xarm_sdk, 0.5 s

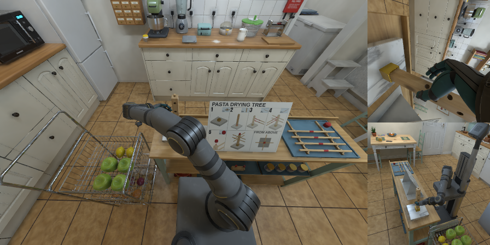R 478 257 178, -2 -80 -60, 100 1 -5, 45, tips 12 10 105, 18 69 106, 3 68 106. Base. Camera 16 162 687, 62 2 -78, 3 -100 0
arm.set_servo_cartesian([477.5, 257.2, 177.9, -175.3, 52.9, 94.4])
arm.set_gripper_position(480)
arm.move_thumb(12.2, 10.4, 104.9)
arm.move_index(17.5, 68.5, 105.7)
arm.move_middle(3.2, 68.5, 105.7)
base.move(0.0, 0.0, 0.0)

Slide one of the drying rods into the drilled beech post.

arm.set_servo_cartesian([378.2, 230.2, 186.9, -164.9, 43.3, 94.3])
arm.set_gripper_position(484)
arm.move_thumb(12.3, 9.8, 104.9)
arm.move_index(17.5, 68.9, 105.7)
arm.move_middle(3.3, 68.7, 105.7)
base.move(0.0, 0.2, 0.0)
